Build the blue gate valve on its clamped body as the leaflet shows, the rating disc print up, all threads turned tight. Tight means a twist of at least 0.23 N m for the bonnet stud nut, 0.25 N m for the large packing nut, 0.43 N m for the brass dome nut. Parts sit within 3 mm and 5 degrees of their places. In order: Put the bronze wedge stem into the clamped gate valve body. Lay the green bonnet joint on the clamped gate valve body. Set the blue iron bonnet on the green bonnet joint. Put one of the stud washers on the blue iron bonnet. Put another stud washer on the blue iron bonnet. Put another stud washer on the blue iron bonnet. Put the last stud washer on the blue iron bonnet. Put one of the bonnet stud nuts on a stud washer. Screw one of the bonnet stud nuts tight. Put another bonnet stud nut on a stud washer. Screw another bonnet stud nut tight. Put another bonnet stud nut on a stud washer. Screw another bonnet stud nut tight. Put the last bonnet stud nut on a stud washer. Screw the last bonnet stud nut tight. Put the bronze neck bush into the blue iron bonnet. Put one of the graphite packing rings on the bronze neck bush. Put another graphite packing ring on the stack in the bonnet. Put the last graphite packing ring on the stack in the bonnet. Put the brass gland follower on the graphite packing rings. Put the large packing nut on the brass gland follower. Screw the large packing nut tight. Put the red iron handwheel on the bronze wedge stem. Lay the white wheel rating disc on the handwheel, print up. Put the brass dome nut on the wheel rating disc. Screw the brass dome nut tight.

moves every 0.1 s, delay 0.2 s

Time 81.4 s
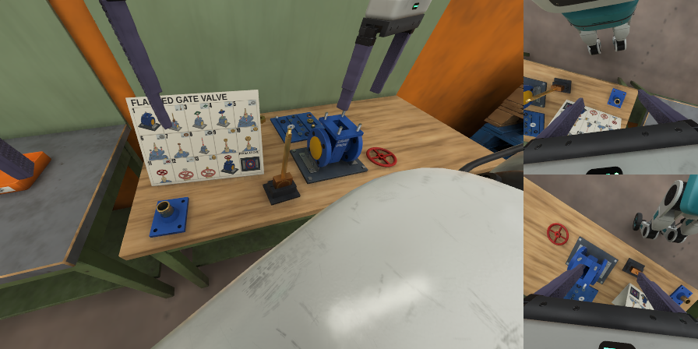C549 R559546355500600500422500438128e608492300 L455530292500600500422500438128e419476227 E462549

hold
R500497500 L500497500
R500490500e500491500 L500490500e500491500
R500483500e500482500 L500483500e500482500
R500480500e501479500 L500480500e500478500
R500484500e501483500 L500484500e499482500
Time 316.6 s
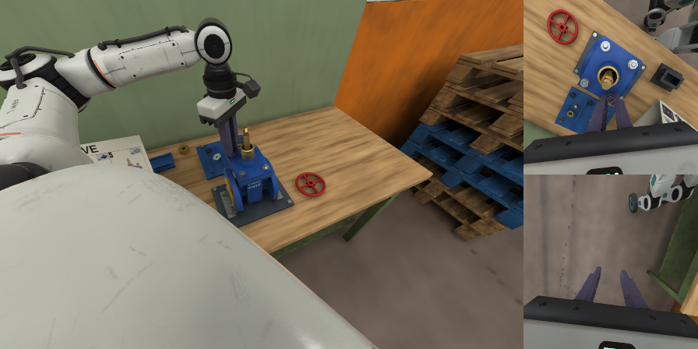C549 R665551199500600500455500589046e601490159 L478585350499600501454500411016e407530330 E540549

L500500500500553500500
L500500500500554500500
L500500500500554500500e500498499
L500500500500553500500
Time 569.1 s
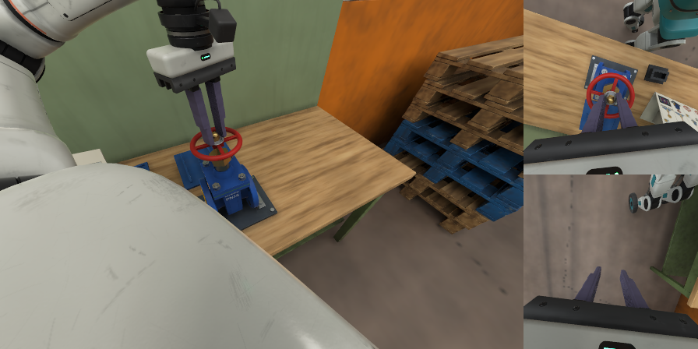C549 R665550199500600500455500589046e601489159 L474558332500600500442500419026e404515325 E540549

L500500500500500500474
hold
hold
hold
hold
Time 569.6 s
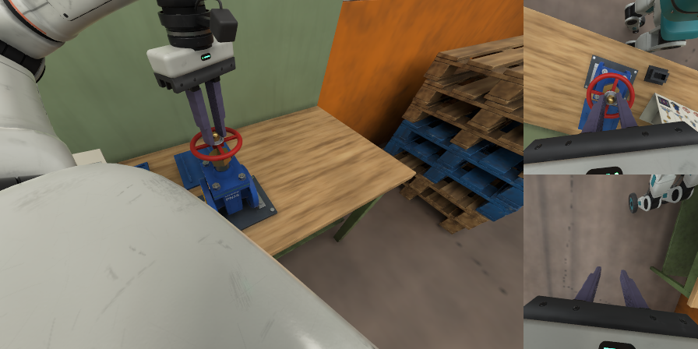C549 R665550199500600500455500589046e601489159 L474558332500600500443500418024e404515325 E540549

hold
L500500500500504500500
L500500500500522500500
L500500500500541500500e501499500
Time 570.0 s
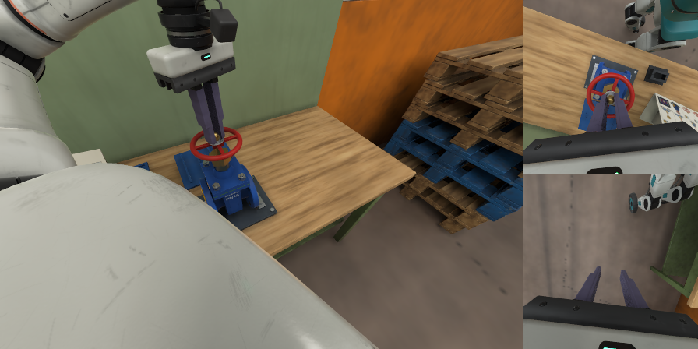C549 R665550199500600500455500589046e601489159 L474558332500600500442500419016e404515325 E540549

L500500500500550500500
L500500500500552500500
L500500500500552500500
L500500500499552500500e500499500
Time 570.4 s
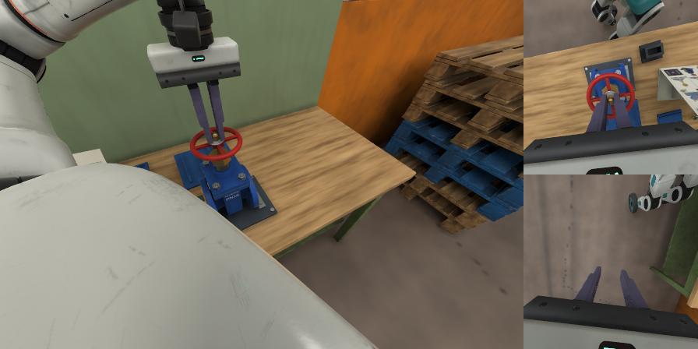C549 R665550199500600500455500589046e601489159 L474558332500600500406500466016e404515325 E540549

L500500500499552500500
L500500500500551500500
L500500500500551500500
L500500500500552500500
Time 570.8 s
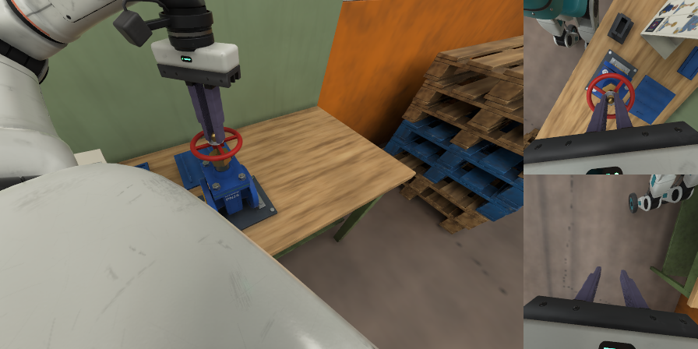C549 R665550199500600500455500589046e601489159 L474558332499600500409500542016e404515325 E540549

L500500500500552499500e500500499
L500500500499552499500
L500500500499552500500
L500500500499552500500
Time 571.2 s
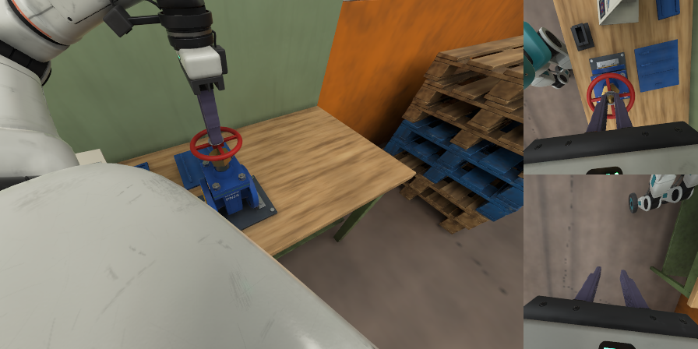C549 R665550199500600500455500589046e601489159 L474558332500600500465500594016e404516326 E540549

L500500500499552500500
L500500500499552500500
L500500500499552500500e499498499
L500500500499551500500
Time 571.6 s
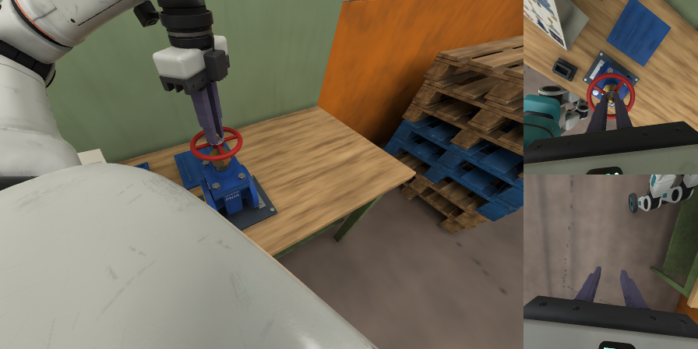C549 R665549199500600500455500589046e601489159 L474558332499600500541500591016e405517326 E540549

L500500500499551500500
L500500500499552500500
L500500499499552500500
L500500499499552500500
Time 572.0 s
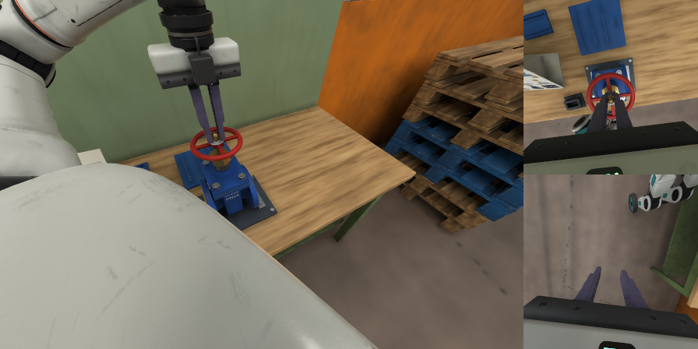C549 R665550199500600500455500589046e601489159 L474558332500600500589500545016e405517326 E540549

L500500500499552500500e500500500
L500500500499550500500
L500500500499540500500
L500500500499530500500
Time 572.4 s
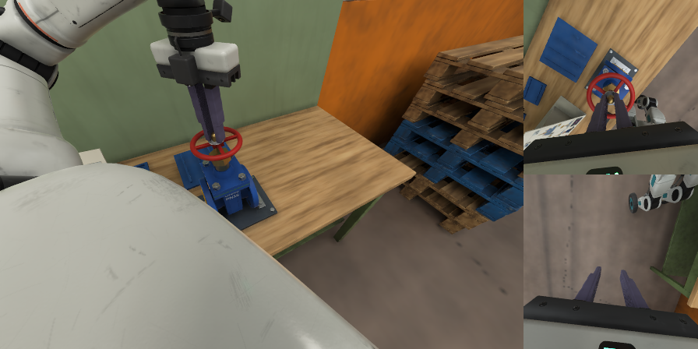C549 R665549199500600500455500589046e601489159 L474558332500600500592500460016e405518327 E540549

L500500499500525500500
L500500500500524500500
L500500500499524500500
L500500500499523500500
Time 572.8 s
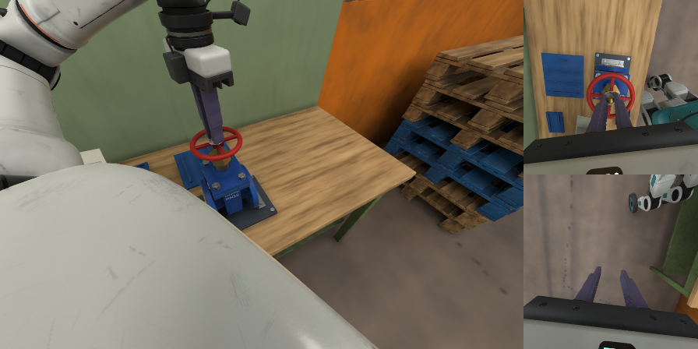C549 R665549199500600500455500589046e601489159 L474558332500600500564500423016e405518327 E540549

L500500500500515500500e500497499
hold
hold
hold
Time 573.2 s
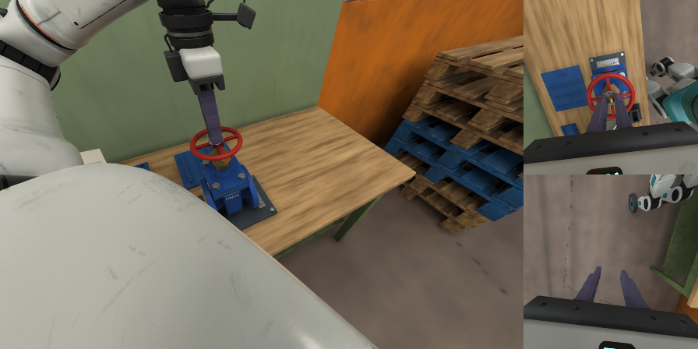C549 R665549199500600500455500589046e601489159 L474558332500600500544500410016e405519327 E540549

L500500500499502500510
hold
hold
L500500500500501500500
hold
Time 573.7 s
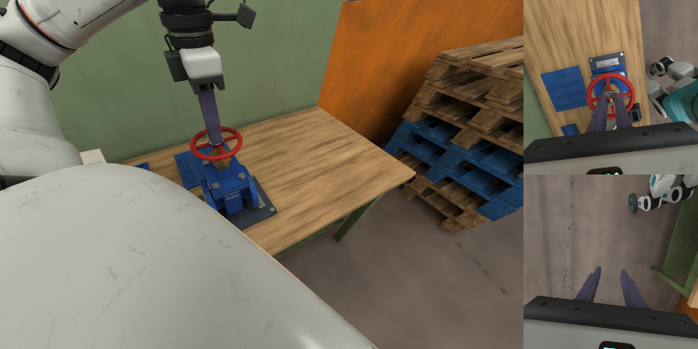C549 R665549199500600500455500589046e601489159 L475558332500600500543500410016e405518327 E540549

hold
L500500500500490500500
L500500500500471500500
L500500500500458500500
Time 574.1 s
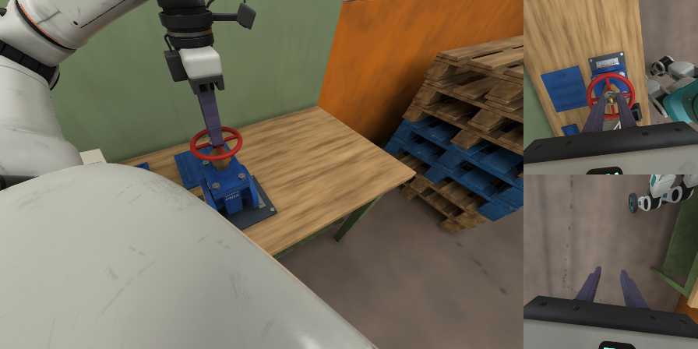C549 R665549199500600500455500589046e601489159 L475558332500600500544500410026e405518327 E540549

L500500500500455500500
L500500500500454500500
L500500500500454500500e499496498
L500500500500464501500
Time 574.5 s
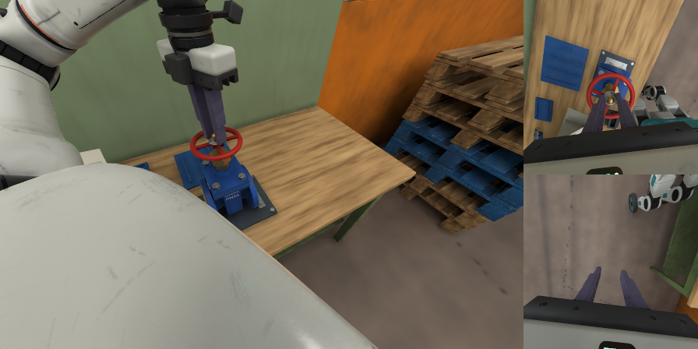C549 R665549199500600500455500589046e601489159 L475558332500600500588500452026e405519327 E540549

L500499500500482500500
hold
hold
hold
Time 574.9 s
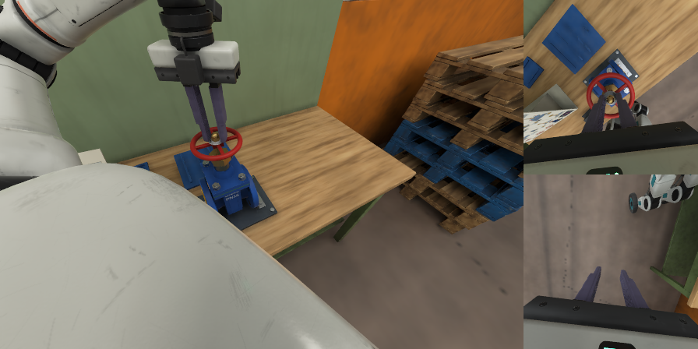C549 R665550199500600500455500589046e601489159 L474558332500600499600500492026e405518326 E540549

L500500500500501501474
hold
L500501500500500500500
hold
hold
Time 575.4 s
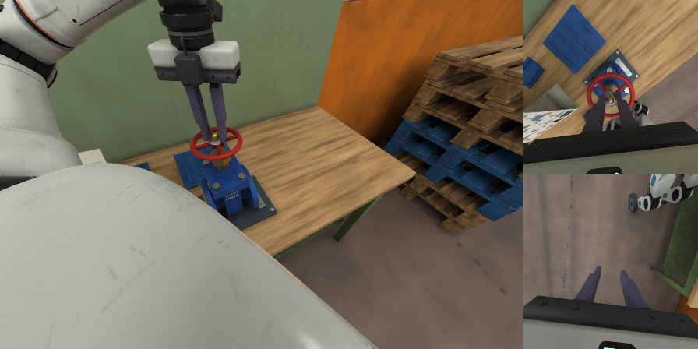C549 R665550199500600500455500589046e601489159 L474558332499600499600501491026e405517326 E540549

hold
L500500500500504500500
L500500500500511500500
L500500500500516500500
